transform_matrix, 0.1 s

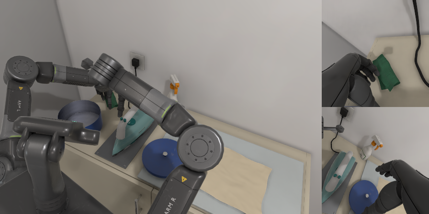R 430 82 298, 0 0 -100, 100 0 0, 96, tips 15 -12 123, 21 106 124, 4 106 125, -13 107 122, -28 104 102. L 599 396 43, 4 -2 -100, -58 -82 0, 72, tips 8 23 118, 21 -67 125, 4 -61 125, -12 -55 122, -21 -40 53. Camera -12 -327 836, 62 41 -68, 58 -81 4
right matrix: 0.001 1.000 -0.002 0.430 1.000 -0.001 -0.002 0.082 -0.002 -0.002 -1.000 0.298; gripper: 0.096; thumb: 0.015 -0.012 0.123; index: 0.021 0.106 0.124; middle: 0.004 0.106 0.125; ring: -0.013 0.107 0.122; little: -0.028 0.104 0.102
left matrix: 0.816 -0.577 0.038 0.599 -0.576 -0.817 -0.022 0.396 0.044 -0.003 -0.999 0.043; gripper: 0.072; thumb: 0.008 0.023 0.118; index: 0.021 -0.067 0.125; middle: 0.004 -0.061 0.125; ring: -0.012 -0.055 0.122; little: -0.021 -0.040 0.053

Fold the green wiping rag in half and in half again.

left matrix: 0.842 -0.538 0.038 0.598 -0.537 -0.843 -0.022 0.395 0.044 -0.002 -0.999 0.041; thumb: 0.008 0.022 0.118; index: 0.022 -0.067 0.126
